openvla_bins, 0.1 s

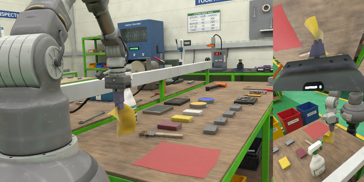R -68 61 1053, 5 99 14, -84 -3 54, 3. Camera 1213, -5 -99 -14

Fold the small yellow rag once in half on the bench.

122 135 133 124 129 121 0
